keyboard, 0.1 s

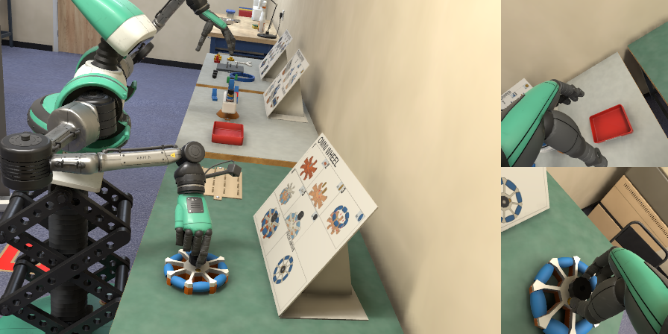R -37 612 946, 0 100 0, 28 0 -96, 19, tips 18 23 124, 14 69 125, 6 45 62, -10 43 56, -22 42 51. L -86 315 1813, 0 100 0, -98 0 -18, 96, tips 15 12 123, 21 -106 124, 4 -106 125, -13 -107 122, -28 -104 102. Base. Camera 663, 5 38 92, 99 -13 0

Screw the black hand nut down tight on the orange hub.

R> r1 q3 x2 thumb 0 -5 1 index 0 5 1
